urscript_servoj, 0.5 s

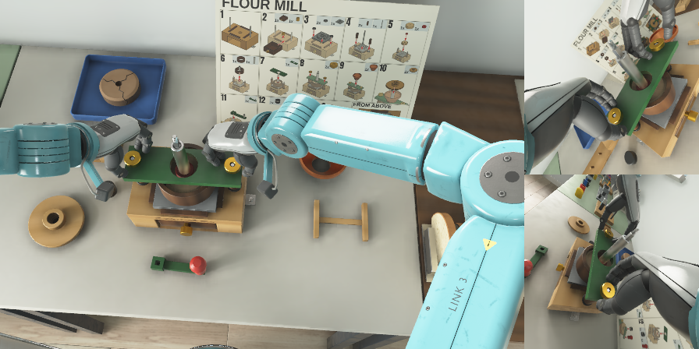R joints 103 31 -119 98 97 -29 -2, 479 -59 168, 0 -1 -100, 42 91 -1, 42, tips 15 19 125, 23 76 125, 6 75 125. L joints 98 41 -113 114 49 -50 67, 477 121 169, 0 0 -100, -91 41 0, 42, tips 15 -18 124, 23 -75 125, 7 -75 125. Torso joints 408. Base. Camera 119 -123 918, 42 1 -91, 6 -100 2
servoj([1.7943, 0.5387, -2.0763, 1.7093, 1.6910, -0.5014, -0.0426]) # right
rq_move(144) # right
set_thumb([0.015, 0.019, 0.125]) # right
set_index([0.023, 0.076, 0.125]) # right
set_middle([0.006, 0.075, 0.125]) # right
servoj([1.7163, 0.7235, -1.9685, 1.9971, 0.8593, -0.8739, 1.1733]) # left
rq_move(143) # left
set_thumb([0.015, -0.018, 0.124]) # left
set_index([0.023, -0.075, 0.125]) # left
set_middle([0.007, -0.075, 0.125]) # left
set_torso([0.408])
set_base([0.000, 0.000, 0.0000])

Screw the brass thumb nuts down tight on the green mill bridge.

servoj([1.4867, 0.4207, -1.6140, 1.2565, 2.0815, -1.1803, -1.2515]) # right
rq_move(143) # right
servoj([1.6354, 0.4993, -1.8636, 1.9572, 0.8402, -1.5092, 1.9518]) # left
set_index([0.023, -0.076, 0.125]) # left
set_torso([0.407])
set_base([0.000, 0.000, -0.0001])
